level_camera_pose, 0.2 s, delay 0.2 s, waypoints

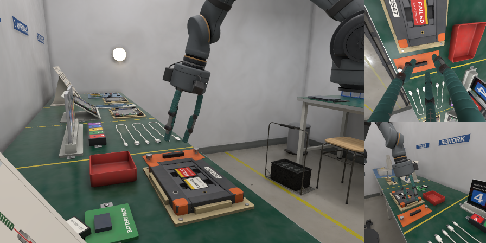R -22 200 712, -26 96 5, -54 -10 -84, 53. Base. Camera 286, 0 22 98, 100 0 0
R494550428474596505446490416053 B500500500

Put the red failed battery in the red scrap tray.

R496547423467593514418479446053
